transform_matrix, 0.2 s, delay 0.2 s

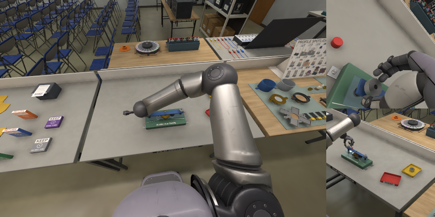R 483 27 905, 0 1 -100, 96 -29 -1, 34, tips 12 16 104, 20 63 105, 5 62 105, -8 34 55. Base. Head -8 55. Camera 122 -11 1451, 57 -8 -82, -14 -99 0
matrix: 0.293 0.956 -0.004 0.483 0.956 -0.293 0.010 0.027 0.009 -0.007 -1.000 0.905; gripper: 0.034; thumb: 0.012 0.016 0.104; index: 0.020 0.063 0.105; middle: 0.005 0.062 0.105; ring: -0.008 0.034 0.055
base: 0.000 0.000 0.000
head: -0.138 0.960

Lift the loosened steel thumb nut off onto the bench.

matrix: 0.973 0.232 0.005 0.482 0.232 -0.973 0.004 0.028 0.006 -0.003 -1.000 0.905; gripper: 0.033; index: 0.020 0.062 0.105; ring: -0.008 0.033 0.055
head: -0.137 0.958
